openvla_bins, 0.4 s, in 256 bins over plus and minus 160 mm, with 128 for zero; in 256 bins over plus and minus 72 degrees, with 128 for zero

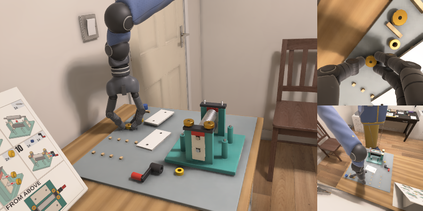R -109 62 913, 8 92 38, 98 -15 16, 17, tips 0 -22 177, 15 18 178, -15 17 178. Camera 429, -8 -92 -38

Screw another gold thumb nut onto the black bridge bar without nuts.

128 116 122 128 123 126 0 128 134 125 128 124 127 128 123 126
